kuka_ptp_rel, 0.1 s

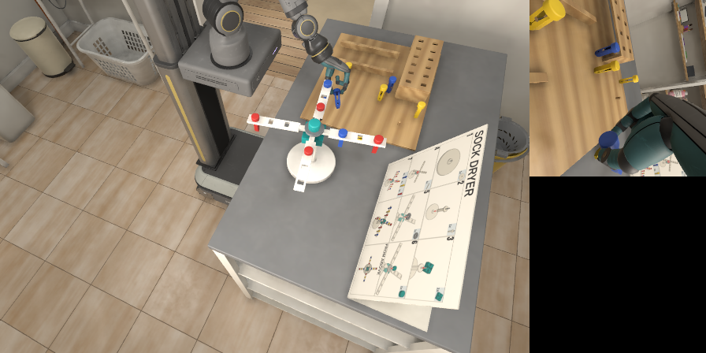R joints 126 -13 119 137 -44 -10 15, 458 -51 959, 15 -40 -91, 93 36 0, 9, tips 13 24 104, 13 55 105, 5 37 55. Torso joints 586. Base. Camera 595 -787 1717, -26 43 -87, 91 40 -7

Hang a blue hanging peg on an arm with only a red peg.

PTP_REL {A1 -5.42, A2 2.87, A3 -4.91, A4 -0.27, A5 0.28, A6 2.80, A7 -1.60}
GRIP(0.0)
